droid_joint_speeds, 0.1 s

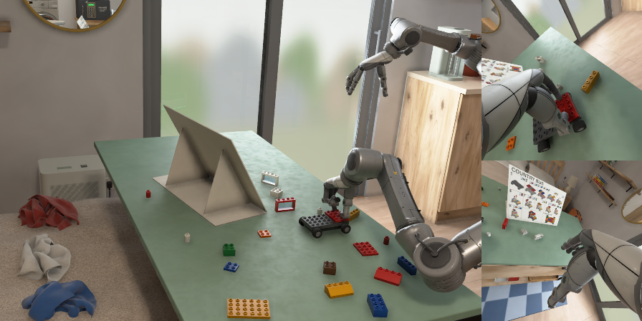R joints 66 108 -49 105 -80 68 -159, 494 -444 335, 0 0 -100, 100 0 0, 104, tips 9 -10 133, 25 112 135, 7 113 135, -11 113 131. L joints 46 22 -45 110 48 -79 13, 576 -45 48, 1 -1 -100, -50 86 -1, 17, tips 16 -27 122, 18 -74 123, 7 -47 80, -11 -43 71. Torso joints 642. Base. Camera 704 1485 749, 11 -93 -34, -99 -13 6

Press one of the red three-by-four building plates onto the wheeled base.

[0.00, -0.02, 0.00, -0.01, -0.01, 0.01, 0.00, 0.00, 0.000, 0.000, 0.000, 0.000, 0.000, 0.000, 0.000, 0.000, 0.000, 0.000, 0.000, 0.000, -0.04, 0.00, -0.02, -0.05, -0.03, 0.06, -0.04, 0.82, 0.000, 0.000, 0.000, 0.000, 0.000, 0.000, 0.000, 0.000, 0.000, 0.000, 0.000, 0.000, -0.001, 0.000, 0.000, 0.00]
